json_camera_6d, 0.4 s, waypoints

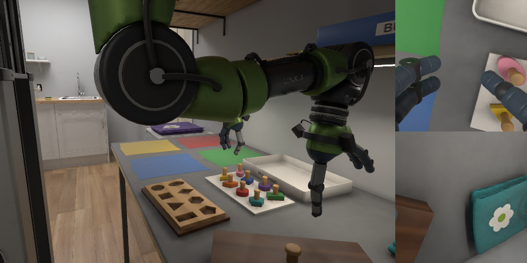R 285 108 487, 42 82 38, 80 -54 28, 126, tips 0 -75 146, 12 74 147, -12 74 147. L 132 66 956, 0 92 39, 52 33 -79, 39, tips 0 28 145, 12 -28 147, -12 -28 147. Base. Camera 1147, 1 -98 -20
{"right": {"position": [0.285, 0.108, 0.487], "rotation": [-0.432, -0.182, 0.883, 0.796, -0.537, 0.279], "gripper": 0.126, "thumb": [0.000, -0.075, 0.146], "index": [0.012, 0.074, 0.147], "middle": [-0.012, 0.074, 0.147]}, "left": {"position": [0.132, 0.066, 0.956], "rotation": [0.854, -0.205, 0.479, 0.521, 0.330, -0.787], "gripper": 0.039, "thumb": [0.000, 0.028, 0.145], "index": [0.012, -0.028, 0.147], "middle": [-0.012, -0.028, 0.147]}, "base": [0.000, 0.000, 0.000]}

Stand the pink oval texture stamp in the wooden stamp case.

{"right": {"position": [0.285, 0.108, 0.487], "rotation": [-0.432, -0.182, 0.883, 0.796, -0.537, 0.278], "gripper": 0.126, "thumb": [0.000, -0.075, 0.146], "index": [0.012, 0.074, 0.147], "middle": [-0.012, 0.074, 0.147]}, "left": {"position": [0.161, 0.076, 0.895], "rotation": [0.725, -0.134, 0.676, 0.689, 0.153, -0.708], "gripper": 0.039, "thumb": [0.000, 0.029, 0.145], "index": [0.012, -0.028, 0.147], "middle": [-0.012, -0.028, 0.147]}, "base": [0.000, 0.000, 0.000]}
